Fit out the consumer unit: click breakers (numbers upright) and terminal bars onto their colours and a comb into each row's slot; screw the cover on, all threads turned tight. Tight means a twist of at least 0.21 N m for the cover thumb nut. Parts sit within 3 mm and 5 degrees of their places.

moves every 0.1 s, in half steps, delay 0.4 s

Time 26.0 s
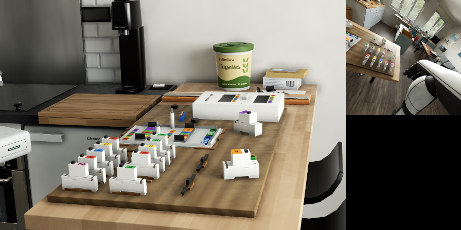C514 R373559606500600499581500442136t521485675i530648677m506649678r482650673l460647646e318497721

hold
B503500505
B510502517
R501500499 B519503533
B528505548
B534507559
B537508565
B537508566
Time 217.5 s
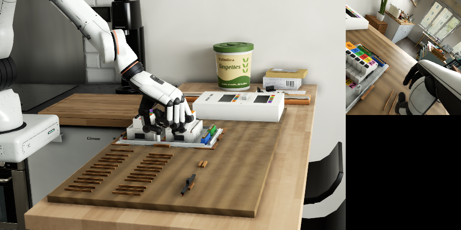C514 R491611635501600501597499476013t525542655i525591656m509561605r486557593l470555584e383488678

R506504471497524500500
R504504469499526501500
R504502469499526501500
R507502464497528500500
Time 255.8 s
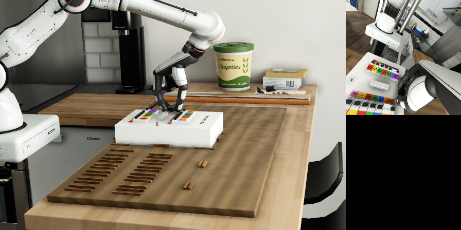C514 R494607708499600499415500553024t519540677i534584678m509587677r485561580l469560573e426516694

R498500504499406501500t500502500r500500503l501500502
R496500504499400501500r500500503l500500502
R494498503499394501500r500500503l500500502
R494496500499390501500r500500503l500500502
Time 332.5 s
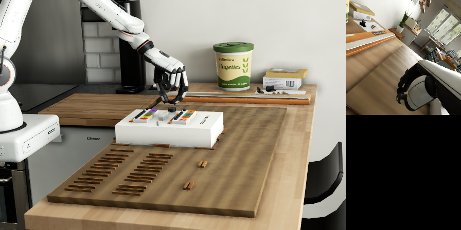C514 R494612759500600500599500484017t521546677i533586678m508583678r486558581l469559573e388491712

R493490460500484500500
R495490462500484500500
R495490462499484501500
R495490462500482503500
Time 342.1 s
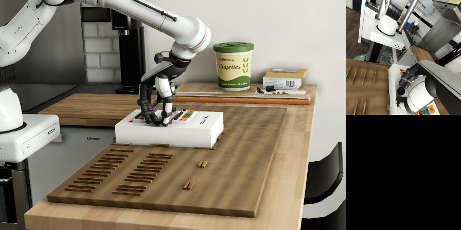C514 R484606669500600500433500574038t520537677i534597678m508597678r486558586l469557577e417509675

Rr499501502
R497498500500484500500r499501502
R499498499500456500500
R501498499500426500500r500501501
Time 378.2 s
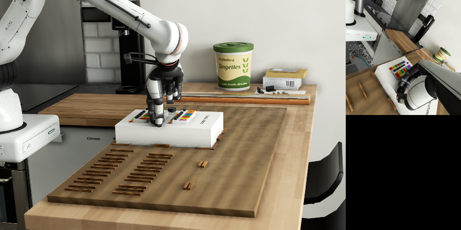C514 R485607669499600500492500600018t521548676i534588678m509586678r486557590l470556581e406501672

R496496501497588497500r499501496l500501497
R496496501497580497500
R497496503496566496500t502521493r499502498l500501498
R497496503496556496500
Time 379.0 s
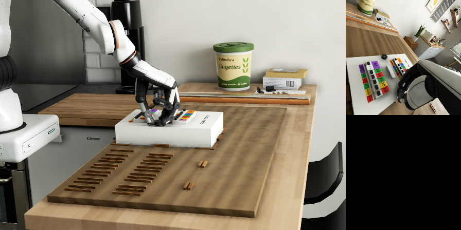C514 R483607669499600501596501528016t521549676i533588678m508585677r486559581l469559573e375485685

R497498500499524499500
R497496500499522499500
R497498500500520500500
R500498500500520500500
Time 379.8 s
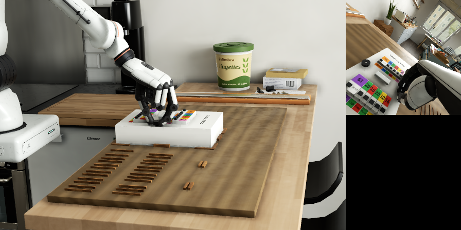C514 R483607669500600501598500479016t521549676i533588678m508586677r486561579l469559572e368484689

R497498500500530500500
R499498501499536501500
R500498500499540501500
R500498500499554501500
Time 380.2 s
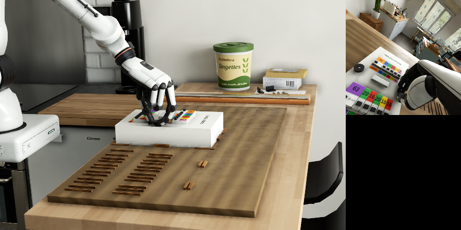C514 R483607669500600501592500460016t521549676i533588678m508586677r486561579l469559572e367484690

R499498501500570500500
R499498501499580501500
R500500500499582501500
R500500500499580501500
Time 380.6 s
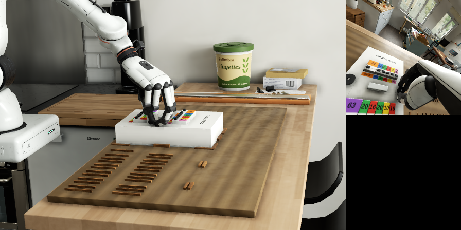C514 R483607669500600501576501436016t521549676i533588678m508585677r486561579l469559572e371484691

R500500500500576503500
R500500500500576503500
R500500500500576503500
R497500500501576501500
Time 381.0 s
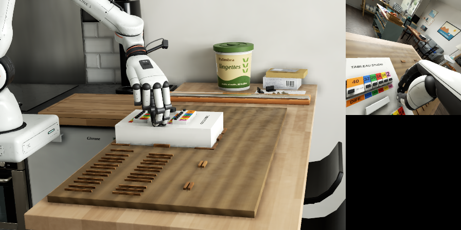C514 R483607670501600500534500406016t521549676i533587678m508585677r486561579l469559572e381486694

R497500500501576501500
R497500500501572501500
R497500500501568501500
R497500500503562500500
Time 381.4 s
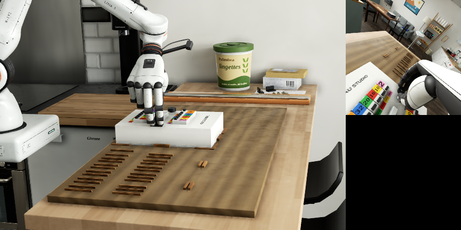C514 R484607670501600499477500403016t519549676i533587678m508586677r486561579l469559572e396492696

R497500500503560500500t508520493i498490496m500488495
R496500501503554500500
R497500500503552500500t510520494
R499500499503548500500
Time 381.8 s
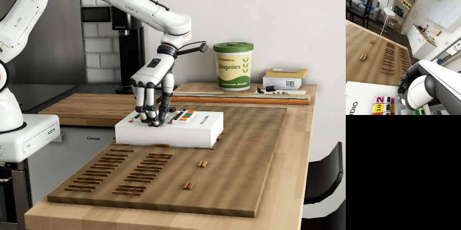C514 R484607670501600499426500433016t516549676i534587678m508587678r486561579l469559572e412502694

R497500497500544500500t512520494m499490496
R497500497500542500500
R497500497501540499500t516520494i497489497
R497500497501538499500
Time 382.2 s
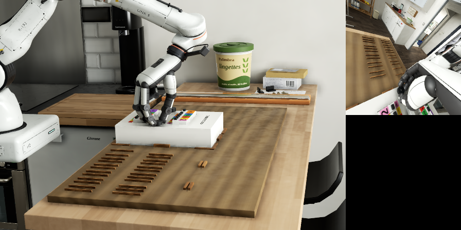C514 R484607670500600499407500464015t515550675i534587677m509585677r486561579l469559572e417506691

R497500497501534499500
R497500497503524500500t518521493i497489496m500492496
hold
R497500500500504500500t520521493
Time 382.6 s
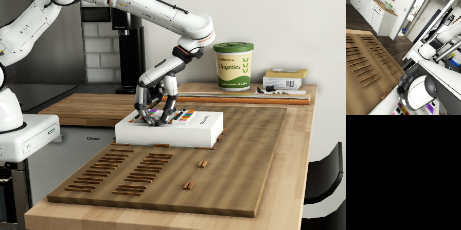C514 R485607670500600499400500495014t513550675i534587677m508584677r486561579l469559572e420510687

hold
hold
R497500500501516499500
R497500500500534500500
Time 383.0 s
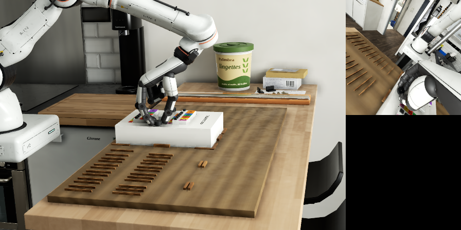C514 R485607670500600500401500511015t513550675i534587677m508585677r486561579l469559572e421511684

R497500500500544500500
R497500500501548499500
R497500500501536499500
hold
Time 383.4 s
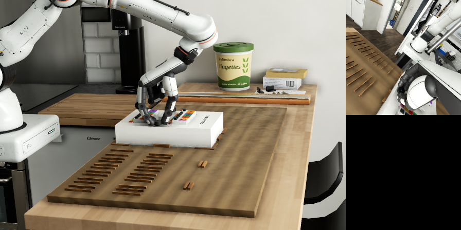C514 R485607670500600499401500516016t521549676i534587677m508586677r486561579l469559572e421511683

hold
R496500501501522499500
R497500500501542499500
R497500497500548500500
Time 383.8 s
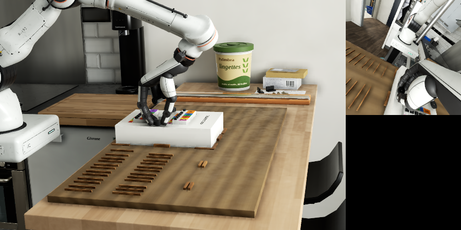C514 R485607669500600499410500544017t520549676i534587677m508586677r486561579l469559572e421511680

R494500497500544500500
R494500497501528499500
R494500497501512499500
Ri497487496m500494498
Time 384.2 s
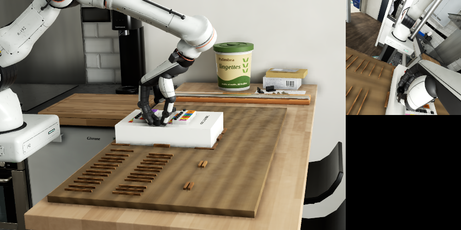C514 R485607670500600500418500557017t521548676i534587677m508585677r486561579l469559572e420511678

hold
Rt511517495i498490497m500495498
Rt504506499i499497499m500498499
Rt500499500i500501500m500500499
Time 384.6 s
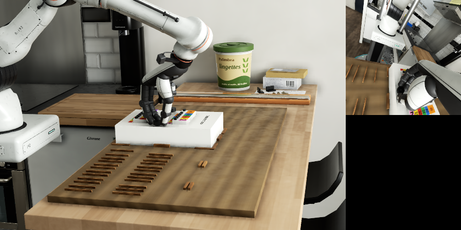C514 R485607669500600500431500573016t519548676i534588677m508583676r486561579l469559572e418509675

Rt500499500i500502500m500501500
Rt501499500i500502500m500502500
Rt501498500i500503500m500503500
Rt502493500i500506500m500507500r500499502l500499502
Rt503491500i500506500m500510501
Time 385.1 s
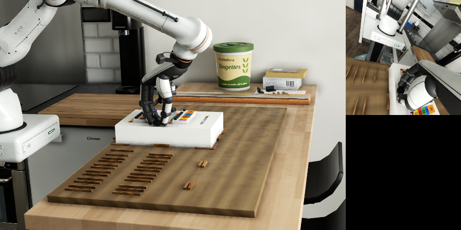C514 R485607669500600500432500573018t518547676i534588677m508584676r486561579l469559572e418509675

Rt504490500i500503500r500497508l501497507
Rt503492500m501504501r500498505l501499505
R497498500500496500500t502497501i499500501r500498509l502497505
R499496501500474500500t500502501r500499507l501498504
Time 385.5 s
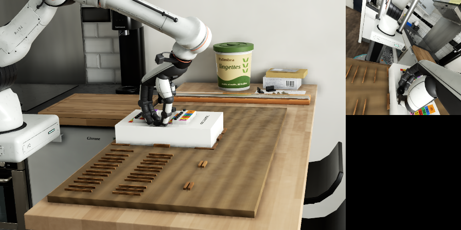C514 R485607669500600500432500573027t519543676i534593677m508589676r486561580l469558573e418509675

R500494503500446500500m500500501r500499506l501498504
R500496503500422500500t499503500r500500503
R498498504500406500500l500501502
R498498504499400501500r500500501
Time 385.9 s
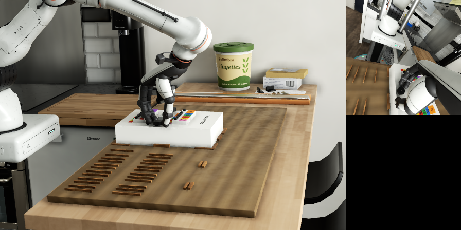C514 R485607669500600500429500571040t522534676i534595678m509595677r486558589l470555580e418509675

R497498503497396503500l500501501
R496498501497396503500
R496496501497398500500
R497496500497398500500
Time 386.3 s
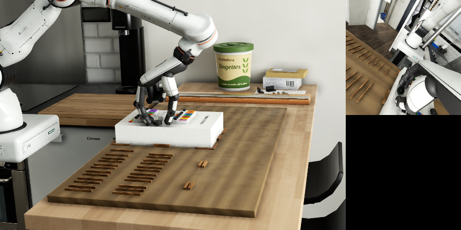C514 R485607670501600501401501517037t521537677i533595678m509595678r486557593l470555583e421511682

R497496500499398501500
R497496500499402501500
R496496501499408499500t500503500i500496500m500496500
R496498501499418499500t500505500i500494500m500494500
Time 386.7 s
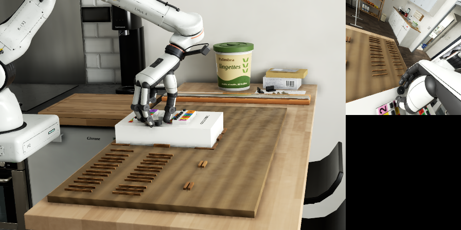C514 R484607670501600501418501442036t521538677i533595678m509595678r486557594l469555584e414504692

R496500501499436499500t500505500i500494500m500494500
R497500500499466499500t500505500i500494500m500494500
R497500500500488500500t499504500i500494500m500499500
Rt499504500i500499499
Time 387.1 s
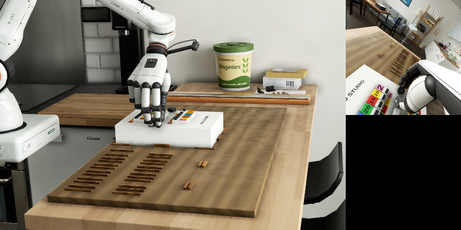C514 R484607670500600500477500403033t521539677i533593678m509593678r486557594l469555584e399493696

Rt500505500i500500499
Rt500505500
Rt500503499i500495499m500496499
R497502497t501510497i499490498m500492497r500500497l501501498
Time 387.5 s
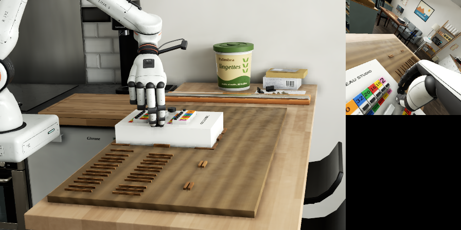C514 R483607670499600500500500400022t521545677i534588679m509589679r486557594l469555584e391490695

Rt502518493i498486496m499488495r500500496l501501496
R499502499499502499500t502522492i498487496m499488495r500500496
R500502500499516499500t502523492i498487496r500500496l501501496
R499500501500528500500r500500496l501501497
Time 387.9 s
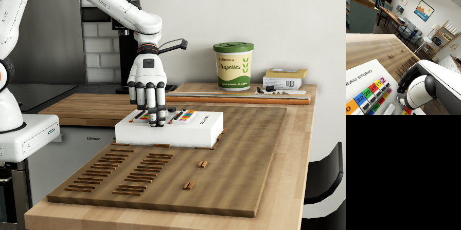C514 R483607670500600500500500400020t521547677i534588678m509589679r486557594l469555584e391490695

R499500499500534500500r500500496l501501497
R499500499500536500500t504522493r500501496l500501497
R497500500500534500500
R497500500500528500500t508522493r500501496l500501497
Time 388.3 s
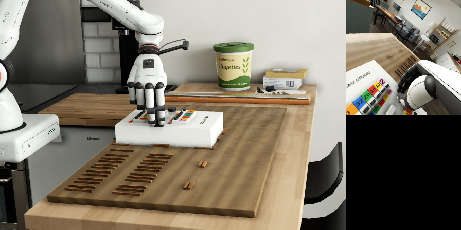C514 R483607670500600500492500400016t520548676i534586678m508586677r486557588l470557579e392490695

R497500500501518501500
Rt510521493m500489495r499501497l500501497
R494500500
Rt512521493r499502498
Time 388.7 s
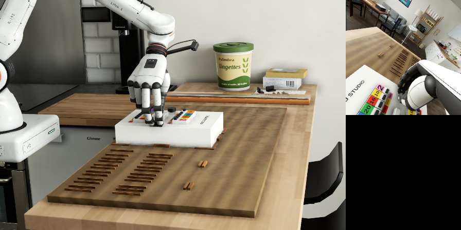C514 R484607670501600500467500405015t516549675i535584678m508587678r486558584l470558576e399493696

R494500500500504500500
R494500500500514500500
R497500500500524500500t513522493i496489496r500502499
R497500500500530500500
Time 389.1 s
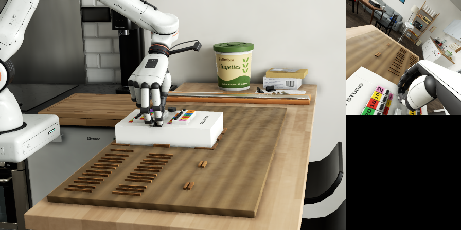C514 R484607670500600500463500407015t516549675i535584678m509587677r486559581l469559573e401495696

R494500500500532500500
R494500500500530500500t515522493m499486495
R494500500501526501500
R493500501503518500500
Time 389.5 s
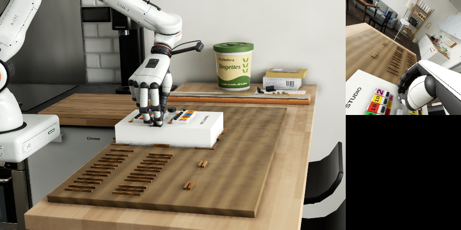C514 R484607670500600500453500412015t516550675i535584678m509588678r486561580l469559572e403496696

Rt517522493
hold
R493500501500504500500
hold
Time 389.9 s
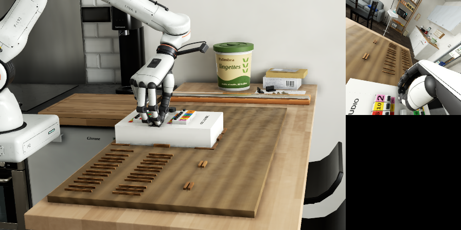C514 R484607670500600500437500422016t515549675i534584678m509588678r486561580l469559572e408499695

R494500503500506500500t518523493i497488496
R493500501501516501500
R494502500501526501500
R496502501500530500500
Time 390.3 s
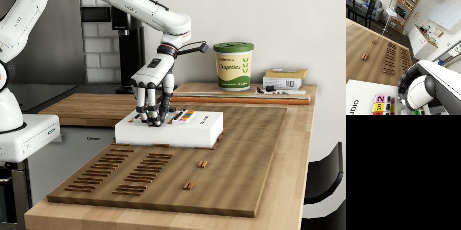C514 R484607670500600500437500422016t516549676i534584678m509588678r486561580l469559572e408499695

R494502503501532499500
R494502503501530499500
R494502503501526501500i496488496m499484494
R494502505501518501500t504521492
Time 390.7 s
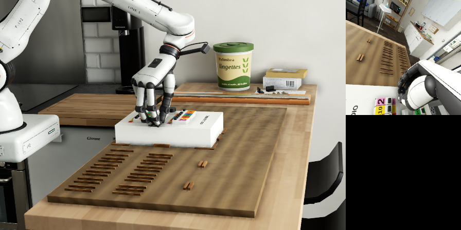C514 R484607670500600500429500430016t516549676i535583678m509588678r486561580l469559572e410500694

Rt497516495i497491497m499484494
R494500511t494511496i498493497m499484494
Rt493511496
Rt494509497i499495498m500488495
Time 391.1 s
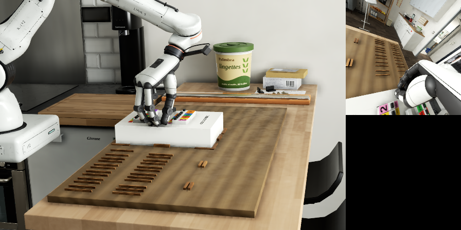C514 R485607668500600499417499444004t535558674i533579677m509587678r486561580l469559572e414503693

Rt498503499i500498500m500496499
Rt501500500i500501500m500501500
Rt500499500i500501500m500501500
Rt499498500i499502500m500501500
Rt498497500i499501499m500502500
Rt495491501i499506499m500505500r500499502l500499502
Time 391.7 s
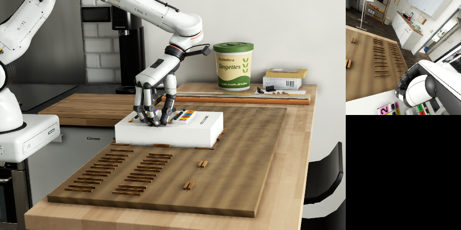C514 R485607668500600500416500445005t535557674i534579677m509588678r486561580l469559572e414504692

Rt489483502i500511500m500510500r500500505
Rt485480502i500513500m500511500r500499506l501497507
Rt484483501i500510500m500510500r500499504l501498505
Rt487487501i500503501r500496506l501497505
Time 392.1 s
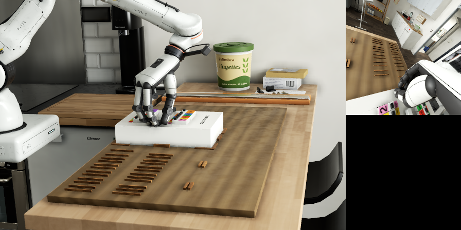C514 R484607669500600500416500446013t536554674i533585677m509591677r486561580l469559573e414504692

Rt490491501i500498501m500498501r500498506l501498504
Rm500494501r500498506
Rt497497500m500493500r500500503l501500503
Rt502500500i500499500m500499500r500500503l500501503
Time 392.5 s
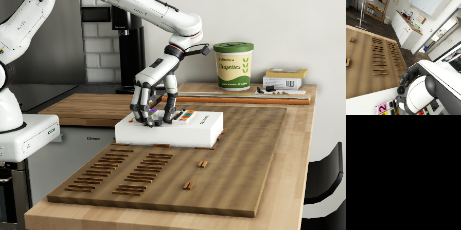C514 R484607670500600500416500446045t519534676i533598677m509602677r486559587l469556579e414504693

R497498500t504504499i500498499m500500499r500500501l500501501
R497474500t505504500i500500499m500502500l500501501
R496444498t504501500i500505500m500503500
R487418501t503497501i500508501m500505501r500500501
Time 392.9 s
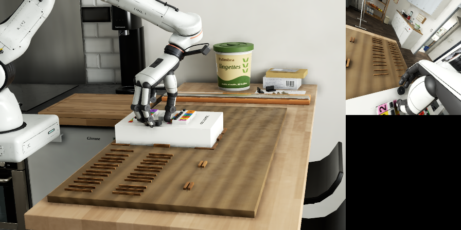C514 R484607670500600500416500446044t515531676i533595678m509596678r486557592l470554583e414504692

R479408503m500504500
R469408507
R461414508
R464430508
